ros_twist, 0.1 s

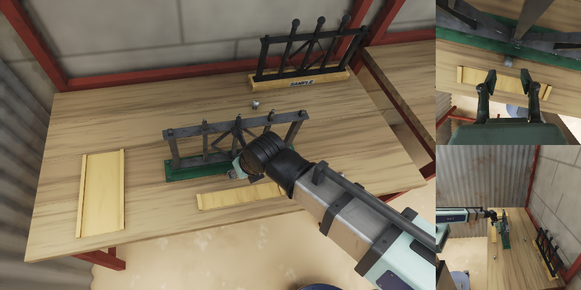R 315 -549 75, 7 -26 -96, -96 -26 0, 48. Base. Camera 461 -245 761, -12 -51 -85, -98 19 3

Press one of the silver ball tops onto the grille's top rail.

twist: {linear: {x: 0.011, y: -0.033, z: -0.065}, angular: {x: 0.00, y: 0.00, z: 0.00}}
gripper: {position: 0.048}
cmd_vel: {linear: {x: 0.000, y: 0.000}, angular: {z: 0.00}}
